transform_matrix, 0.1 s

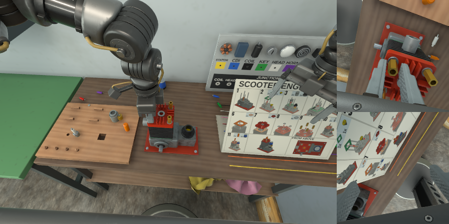R 428 -341 266, 0 0 -100, -76 -65 0, 110. L 429 77 188, 0 0 -100, 100 7 0, 21. Base. Camera 125 3 608, 61 3 -79, 5 -100 0
right matrix: 0.653 -0.757 -0.001 0.428 -0.757 -0.653 -0.002 -0.341 0.001 0.002 -1.000 0.266; gripper: 0.110
left matrix: -0.067 0.998 0.004 0.429 0.998 0.067 -0.001 0.077 -0.002 0.004 -1.000 0.188; gripper: 0.021
base: 0.000 0.000 0.000

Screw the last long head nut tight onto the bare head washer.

right matrix: 0.653 -0.758 0.000 0.428 -0.758 -0.653 -0.002 -0.341 0.002 0.001 -1.000 0.266
left matrix: -0.490 0.872 0.005 0.429 0.872 0.490 0.001 0.076 -0.002 0.004 -1.000 0.188
